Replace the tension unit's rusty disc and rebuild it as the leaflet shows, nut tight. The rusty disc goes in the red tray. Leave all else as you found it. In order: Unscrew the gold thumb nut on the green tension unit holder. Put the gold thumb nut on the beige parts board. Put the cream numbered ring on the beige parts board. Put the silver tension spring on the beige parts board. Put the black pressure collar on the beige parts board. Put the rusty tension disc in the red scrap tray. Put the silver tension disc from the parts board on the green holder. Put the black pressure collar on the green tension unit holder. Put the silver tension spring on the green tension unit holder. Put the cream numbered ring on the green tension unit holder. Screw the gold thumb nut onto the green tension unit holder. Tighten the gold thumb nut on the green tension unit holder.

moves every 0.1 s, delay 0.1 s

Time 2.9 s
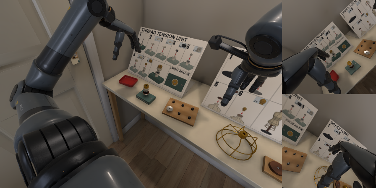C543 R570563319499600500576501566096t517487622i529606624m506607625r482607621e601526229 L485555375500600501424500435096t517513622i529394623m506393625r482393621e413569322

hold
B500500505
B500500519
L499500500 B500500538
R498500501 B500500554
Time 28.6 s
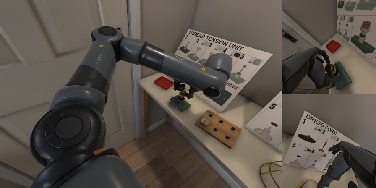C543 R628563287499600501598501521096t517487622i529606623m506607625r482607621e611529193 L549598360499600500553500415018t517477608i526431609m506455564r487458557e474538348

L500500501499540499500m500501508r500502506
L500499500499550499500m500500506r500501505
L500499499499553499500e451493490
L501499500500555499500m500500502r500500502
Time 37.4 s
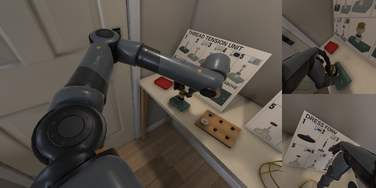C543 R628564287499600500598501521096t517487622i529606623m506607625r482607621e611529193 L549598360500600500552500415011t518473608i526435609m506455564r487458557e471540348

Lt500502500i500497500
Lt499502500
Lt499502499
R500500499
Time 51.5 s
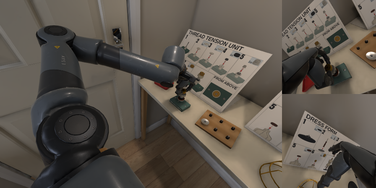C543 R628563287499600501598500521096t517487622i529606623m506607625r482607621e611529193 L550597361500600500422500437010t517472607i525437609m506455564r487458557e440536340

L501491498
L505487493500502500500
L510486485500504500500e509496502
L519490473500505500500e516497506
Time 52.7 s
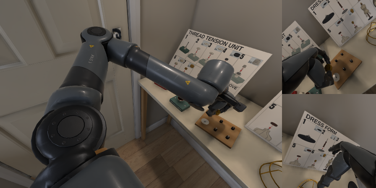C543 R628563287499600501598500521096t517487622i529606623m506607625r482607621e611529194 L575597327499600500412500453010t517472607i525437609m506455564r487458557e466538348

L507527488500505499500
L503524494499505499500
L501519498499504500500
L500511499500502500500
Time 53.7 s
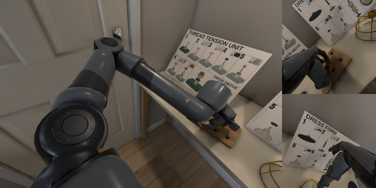C543 R628563287499600501598500521096t517487622i529606623m506607625r482607621e611529193 L578610322500600500408500461010t517472607i525437609m506455564r487458557e472546349

L502504500
L502505500
L501504501
L501504500
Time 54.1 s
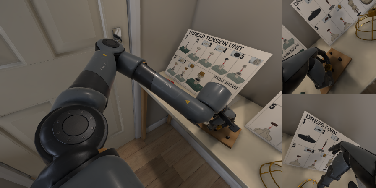C543 R628563287499600501598500521096t517487622i529606623m506607625r482607621e611529193 L578611322500600500408500461010t517472607i525437609m506455564r487458557e473547349

L500504499
L500504499
L500504500
L500505500
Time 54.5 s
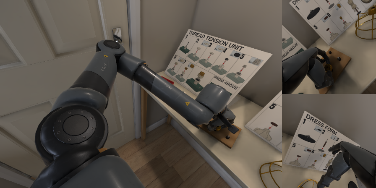C543 R628563287499600501598500521096t517487622i529606623m506607625r482607621e611529193 L579613322500600500408500461010t517472607i525437609m506455564r487458557e474548349

L500503500t502496499i499507496r500499500
hold
hold
Lt501497499i500504498
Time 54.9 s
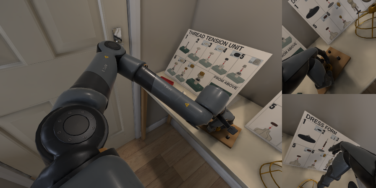C543 R628563287499600501598500521096t517487622i529606623m506607625r482607621e611529193 L579614322500600500408500461010t517472608i525437608m506455564r486457557e474549349

Lt499500499i500500501r500501500
Lt499501499i500499500
Lt499502500i500498500
Lt500502500i500498499
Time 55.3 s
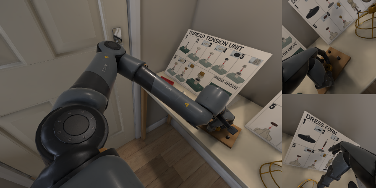C543 R628563287499600501598500521096t517487622i529606623m506607625r482607621e611529193 L579614322500600500408500461012t517473607i526435609m506455564r487458557e474549349

Lt500503500i500497500
Lt500504500i500496500
Lt500502500m500501503r500501503
Lt501501500i500498500m500501507r500501505
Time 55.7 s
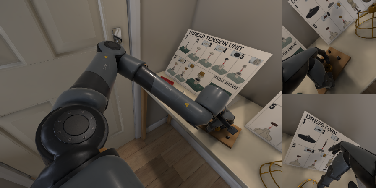C543 R628563287499600501598500521096t517487622i529606623m506607625r482607621e611529193 L579614322500600500408500461018t516477607i526432609m506455564r487458557e474549349

Lm500501507r500501505
L500496500m500500506r500501506
L499488500m500500505r500501505
L499479501500499500500t500503500i500497500
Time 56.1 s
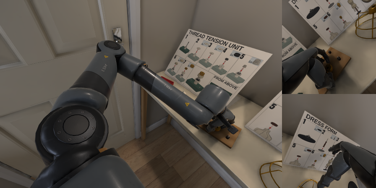C543 R628563287499600501598500521096t517487622i529606623m506607625r482607621e611529193 L579613322500600500408500461018t517478607i526430609m506457572r487460564e474549349

L499474502500498500500r500500502
L496471506500496500500i500497500e493480498
L492469511500495500500e489481497
L487471518500495501500e481484497
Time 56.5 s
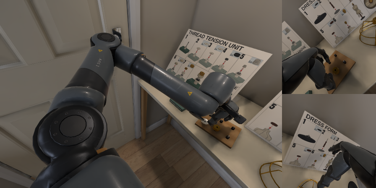C543 R628563287499600501598501521096t517487622i529606623m506607625r482607621e611529193 L577601324501600500410500457022t517480607i526427609m506457574r487460567e471543349

L482476526500495501500e475486496
L477482532500494500500e469488494
L473489537500494500500
L471495540500494500500
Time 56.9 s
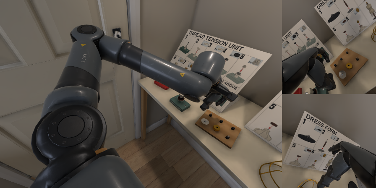C543 R628563287499600501598501521096t517487622i529606623m506607625r482607621e611529193 L568592336501600500414500449023t517480607i526427609m506457574r487460567e460537347

L470498542500494501500
L471500541500494501500
L472502539501494500500
L477504531501495500500
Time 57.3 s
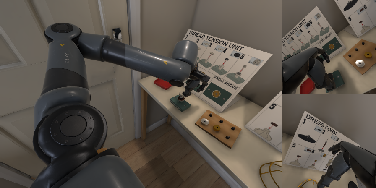C543 R628563287499600501598501521096t517487622i529606623m506607625r482607621e611529193 L555591354500600500419500442023t517480607i526427609m506457574r487460567e446535342

L485507520500496500500
L493507510500497500500
L498504504500498501500
hold
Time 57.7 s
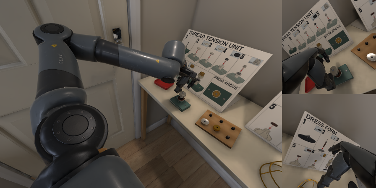C543 R628563287499600501598500521096t517487622i529606623m506607625r482607621e611529193 L550593362500600500422500437023t517480607i526427609m506457574r487460567e440534340

hold
hold
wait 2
L501500499
hold
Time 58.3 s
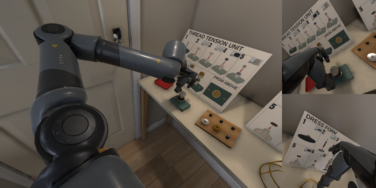C543 R628563287499600501598500521096t517487622i529606623m506607625r482607621e611529193 L550593362500600500422500437023t517480607i526427609m506457574r487460567e440535340

hold
hold
L499505499
L499511499
L499515500
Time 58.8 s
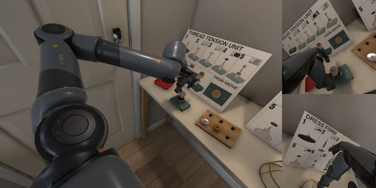C543 R628563287499600501598500521096t517487622i529606623m506607625r482607621e611529193 L550594362500600500422500437023t517480607i526427609m506457574r487460567e440535340

L499516500
L500513499500500499500
L500510499
L500506500
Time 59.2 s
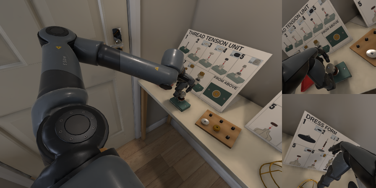C543 R628563287499600501598500521096t517487622i529606623m506607625r482607621e611529193 L550601362500600500422500437023t517480607i526427609m506457574r487460567e441537341

hold
hold
Lt500498500i500503500
Lt500492500i499508500
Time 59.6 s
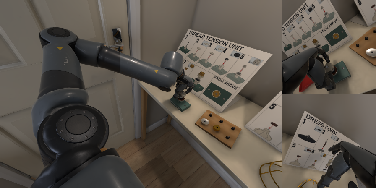C543 R628563287499600501598500521096t517487622i529606623m506607625r482607621e611529193 L550602362500600500422500437022t517480607i526427609m506457574r487460567e441537341

Lt500495501i500501500
Lt500497500i500502499m500500499r500500499
Lt500503500i500502500m500499500r500499500
Lt501501499i500505499m500500499r500500499
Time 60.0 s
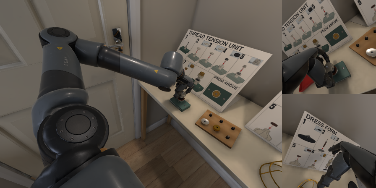C543 R628563287499600501598500521096t517487622i529606623m506607625r482607621e611529193 L550602362500600500422500437016t517476608i526431608m506457574r487460566e441537341

Lt501498499i500506499m500500497r500500497
Lt501496499i500505498
Lt500494499i499506498m500500497r500500497
Li499506498m500500497r500500497
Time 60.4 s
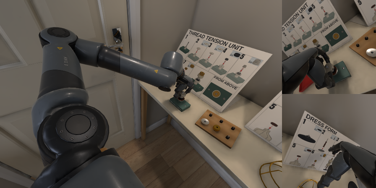C543 R628563287499600501598500521096t517487622i529606623m506607625r482607621e611529193 L550602362500600500422500437015t518476607i526434608m506456571r487460563e441537341

Lm500500497
Li500507498m500500497r500500497
Lm500500497r500500497
L500499500
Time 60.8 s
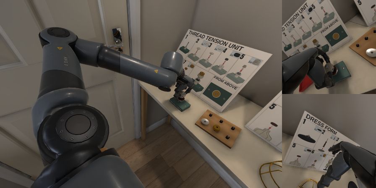C543 R628563287499600501598500521096t517487622i529606623m506607625r482607621e611529193 L550602362500600500422500437014t517475607i526434609m506456568r487460560e441537341

L500494500m500500497r500499498
L500488500
L500484500
L501482499m500499499r500499499
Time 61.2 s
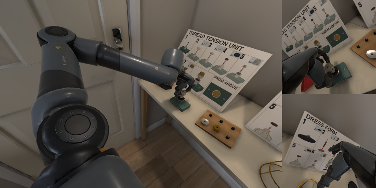C543 R628563287499600501598500521096t517487622i529606623m506607625r482607621e611529193 L550599362500600500422500437014t517475608i526434609m506456564r487459558e440536341

L509483493500501501500e508494502
L518486485500503501500
L529491477500504500500
L537496471500504500500
